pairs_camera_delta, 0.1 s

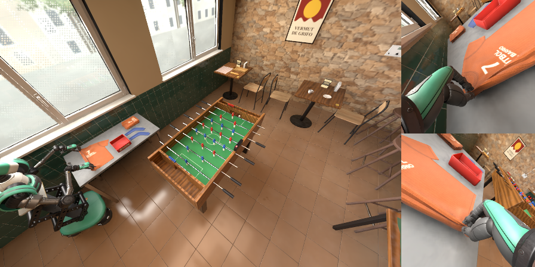R -1303 408 1599, 14 58 80, 63 -68 38, 0, tips 15 34 124, 21 49 125, 5 50 126, -12 47 121, -28 88 110. L -1619 228 1786, 14 59 80, -63 67 -38, 1, tips 16 -35 125, 21 -50 126, 9 -51 125, -12 -47 122, -28 -49 109. Base. Camera 1436, -6 -67 -74

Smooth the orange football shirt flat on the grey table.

R: position x=-5 y=+10 z=+2 rotation rx=+4.2 ry=+2.7 rz=-2.7 grip=-1 thumb thumb_x=+6 thumb_y=+42 thumb_z=-23 index index_x=-4 index_y=-24 index_z=-13 middle middle_x=+0 middle_y=-13 middle_z=-7 little little_x=+0 little_y=+1 little_z=-1 | L: position x=-5 y=+10 z=+2 rotation rx=+4.5 ry=+2.6 rz=-2.8 grip=-1 thumb thumb_x=+5 thumb_y=-43 thumb_z=-24 index index_x=-3 index_y=+24 index_z=-12 middle middle_x=-3 middle_y=+12 middle_z=-6 ring ring_x=+0 ring_y=+0 ring_z=+0 little little_x=+0 little_y=+0 little_z=+0 | base forward=+0 left=+0 turn_left=+0.0
